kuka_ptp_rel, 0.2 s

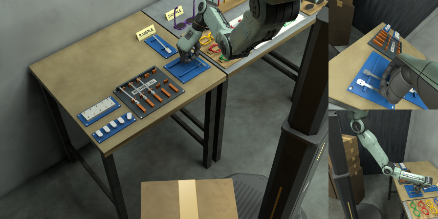R joints 39 29 57 31 -97 -108, 539 -250 12, -2 -6 -100, 35 94 -7, 0, tips 22 47 128, 25 64 130, 8 52 79, -13 49 71. Torso joints 741. Base. Camera -288 944 1324, 43 -50 -75, -80 -60 -5

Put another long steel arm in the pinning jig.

PTP_REL {A1 -1.74, A2 -1.67, A3 5.19, A4 0.50, A5 -2.08, A6 3.36}
SET_thumb({thumb_x -0.4, thumb_y 1.0, thumb_z 0.4})
SET_middle({middle_x 0.0, middle_y 0.5, middle_z -0.9})
SET_ring({ring_x 0.0, ring_y 0.4, ring_z -0.9})
